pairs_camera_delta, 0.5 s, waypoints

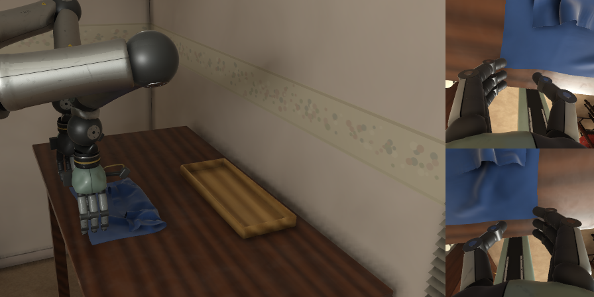R -318 173 1174, -3 93 36, 39 34 -86, 45, tips 0 -32 145, 23 30 147, 0 31 147, -23 31 147. L -425 87 1376, -4 93 38, 49 35 -80, 44, tips 0 32 145, 23 -30 147, 0 -30 147, -23 -30 147. Base. Camera 649, 4 -93 -37

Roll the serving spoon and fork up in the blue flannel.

R: position x=+2 y=+22 z=+15 rotation rx=+0.0 ry=+1.3 rz=+1.0 grip=+1 thumb thumb_x=+0 thumb_y=+0 thumb_z=+0 index index_x=+0 index_y=+1 index_z=+0 middle middle_x=+0 middle_y=+0 middle_z=+0 ring ring_x=+0 ring_y=+0 ring_z=+0 | L: position x=+4 y=+21 z=+16 rotation rx=+0.1 ry=-3.5 rz=-1.3 grip=+1 thumb thumb_x=+0 thumb_y=+0 thumb_z=+0 index index_x=+0 index_y=+0 index_z=+0 middle middle_x=+0 middle_y=+0 middle_z=+0 ring ring_x=+0 ring_y=+0 ring_z=+0 | base forward=+0 left=+0 turn_left=+0.0
